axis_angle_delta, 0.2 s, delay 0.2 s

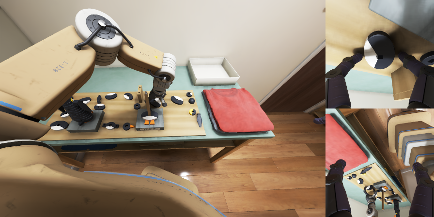R 322 -319 1040, 5 26 -96, -98 18 0, 126, tips 0 -74 146, 0 74 147. L 499 222 805, 26 30 -92, -77 63 -1, 69, tips 0 44 146, 0 -42 146. Base. Head 20 52. Camera 97 24 1297, 58 21 -79, 34 -94 0

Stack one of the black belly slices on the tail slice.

right position: 0.0 0.0 0.0
left position: 0.0 0.0 -0.2; rotation: -0.55 0.80 -0.25 0.2; gripper: 4.9; thumb: 0.0 -1.4 -0.1; index: 0.0 1.8 -0.3
base: 0.0 0.0 0.0
head: -0.2 0.0
